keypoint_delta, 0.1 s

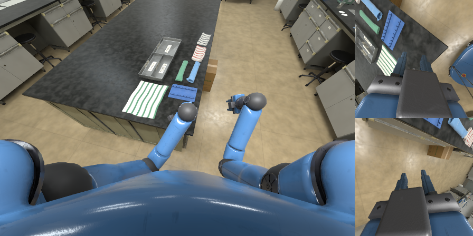R 312 575 421, -3 84 54, -15 -54 83, 38. L 65 574 375, 11 83 55, 15 53 -83, 38. Base. Head 0 60. Camera 1569, 0 87 50, 100 0 0

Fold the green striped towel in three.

R499500501500500499500500499 L499500501500500499500501499 B514549483
